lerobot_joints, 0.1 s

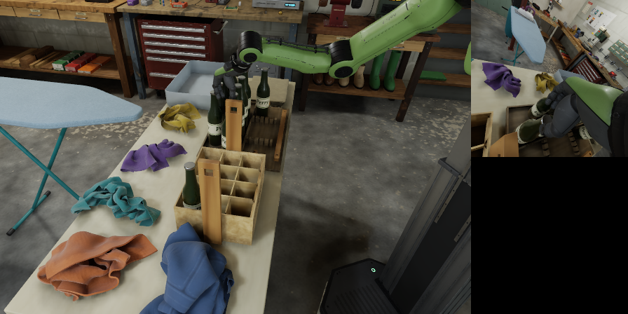R joints 26 34 76 -86 57, 543 -506 266, -3 0 -100, 37 -93 -1, 42, tips 15 18 124, 24 75 126, 6 75 125, -10 40 66. Torso joints 931. Base. Camera 815 434 773, -25 -75 -61, -95 31 1
{"j1.pos": 26.2, "j2.pos": 34.3, "j3.pos": 76.3, "j4.pos": -86.5, "j5.pos": 56.5, "grip.pos": 43, "thumb_x.pos": 14.7, "thumb_y.pos": 18.4, "thumb_z.pos": 124.3, "index_x.pos": 24.1, "index_y.pos": 75.2, "index_z.pos": 125.6, "middle_x.pos": 6.5, "middle_y.pos": 74.8, "middle_z.pos": 125.4, "ring_x.pos": -9.9, "ring_y.pos": 39.9, "ring_z.pos": 65.9, "t1.pos": 930.7, "forward.pos": 0.0, "left.pos": 0.0, "turn_left.pos": 0.0}

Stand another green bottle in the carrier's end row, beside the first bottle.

{"j1.pos": 23.9, "j2.pos": 35.2, "j3.pos": 78.3, "j4.pos": -87.2, "j5.pos": 58.0, "grip.pos": 43, "thumb_x.pos": 14.8, "thumb_y.pos": 18.9, "thumb_z.pos": 124.3, "index_x.pos": 24.1, "index_y.pos": 75.2, "index_z.pos": 125.6, "middle_x.pos": 6.5, "middle_y.pos": 74.8, "middle_z.pos": 125.4, "ring_x.pos": -9.9, "ring_y.pos": 39.9, "ring_z.pos": 66.0, "t1.pos": 930.7, "forward.pos": 0.0, "left.pos": 0.0, "turn_left.pos": 0.0}
